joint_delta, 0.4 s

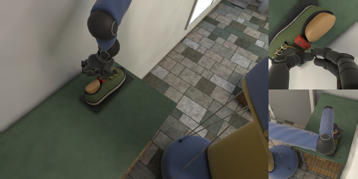R joints 96 40 -117 113 -75 -29 155, 761 -290 138, 35 -25 -90, 93 18 31, 0, tips 0 -9 159, 15 7 161, -15 12 159. Torso joints 824. Base. Camera 585 218 792, -2 -54 -84, -100 -4 5

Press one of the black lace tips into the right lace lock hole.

R503513514490513566468501t500503498i500496498m500500500 B500500500
